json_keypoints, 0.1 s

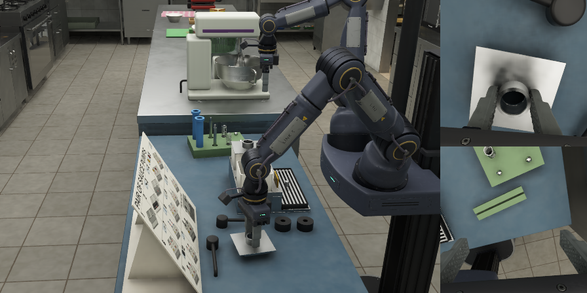R 341 -348 271, 0 0 -100, -17 -99 0, 110. L 476 326 38, 0 0 -100, 26 -97 0, 37. Base. Camera 668 1473 820, -8 -91 -40, -100 8 1
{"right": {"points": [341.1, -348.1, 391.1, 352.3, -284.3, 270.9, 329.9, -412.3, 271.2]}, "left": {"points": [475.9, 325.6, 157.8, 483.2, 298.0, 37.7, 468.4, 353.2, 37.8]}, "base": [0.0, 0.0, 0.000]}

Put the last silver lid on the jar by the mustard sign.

{"right": {"points": [340.4, -348.2, 391.3, 351.7, -284.4, 271.2, 329.3, -412.5, 271.4]}, "left": {"points": [475.8, 323.7, 202.1, 481.2, 302.6, 82.1, 469.9, 344.7, 82.1]}}
